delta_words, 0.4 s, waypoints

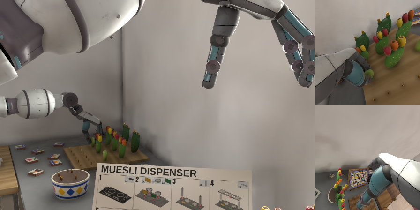R 153 69 550, 10 99 -3, 95 -10 -28, 119, tips 21 -14 152, 30 130 154, 6 130 155. L -339 576 1791, -1 100 0, -91 0 -42, 8, tips 21 -44 153, 34 -72 154, 9 -73 154. Camera 629, 0 21 98, 100 -1 0

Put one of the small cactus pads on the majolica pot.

R up 1t500500500i500500500m500500500 L right 1 up 37 near 1 cw 10 close 8t501490497i499504499m500505498
